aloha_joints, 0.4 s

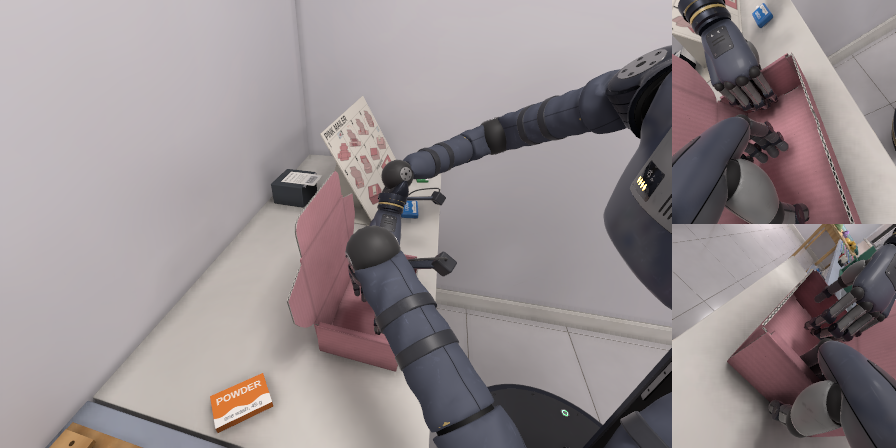R joints 47 45 -66 97 89 -54 -61, 486 -113 19, 15 7 -99, -8 100 6, 6, tips 16 37 124, 21 60 125, 4 58 126, -13 57 121, -27 57 110. L joints 39 24 -47 101 59 -84 -27, 470 45 55, -2 14 -99, -17 97 14, 63, tips 15 -8 125, 21 -86 126, 4 -86 125, -12 -86 122, -27 -87 109. Torso joints 684. Base. Camera 413 461 543, 25 -79 -56, -96 -28 -4
[0.673, 0.414, -0.815, 1.767, 1.026, -1.463, -0.477, 0.66, 0.015, -0.008, 0.125, 0.021, -0.086, 0.126, 0.004, -0.086, 0.125, -0.012, -0.086, 0.122, -0.027, -0.087, 0.109, 0.817, 0.779, -1.144, 1.694, 1.552, -0.947, -1.058, 0.07, 0.016, 0.037, 0.124, 0.021, 0.060, 0.125, 0.004, 0.058, 0.126, -0.013, 0.057, 0.121, -0.027, 0.057, 0.110, 0.684, 0.000, 0.000, 0.000]

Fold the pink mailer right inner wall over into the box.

[0.741, 0.478, -0.718, 1.842, 1.115, -1.554, -0.406, 1.00, 0.015, 0.010, 0.124, 0.021, -0.103, 0.126, 0.004, -0.104, 0.125, -0.012, -0.104, 0.122, -0.028, -0.102, 0.103, 0.853, 0.778, -1.135, 1.737, 1.542, -0.978, -0.994, 0.27, 0.016, 0.024, 0.124, 0.021, 0.073, 0.125, 0.004, 0.069, 0.125, -0.013, 0.071, 0.121, -0.027, 0.071, 0.110, 0.684, 0.000, 0.000, 0.001]
